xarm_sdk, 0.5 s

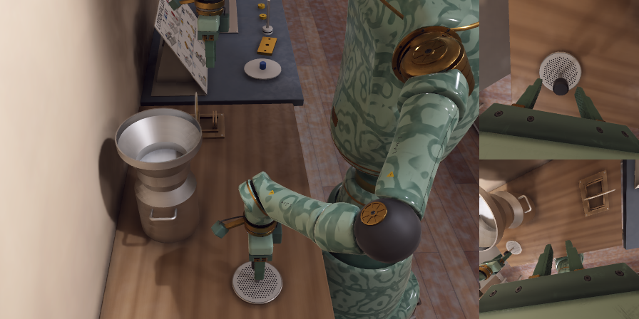R 452 -108 345, 1 11 -99, -8 -99 -11, 26. L 351 315 94, 0 0 -100, -1 -100 0, 64. Base. Camera 415 947 987, -2 -73 -68, -100 3 0
right.set_servo_cartesian([452.4, -108.0, 344.6, -173.4, -0.1, -4.6])
right.set_gripper_position(198)
left.set_servo_cartesian([351.5, 314.7, 94.2, -179.9, 0.2, -0.5])
left.set_gripper_position(498)
base.move(0.0, 0.0, 0.0)

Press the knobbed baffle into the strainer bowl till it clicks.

right.set_servo_cartesian([452.3, -108.0, 344.7, -173.4, -0.1, -4.6])
left.set_servo_cartesian([353.2, 311.4, 79.0, -179.9, 0.1, -0.6])
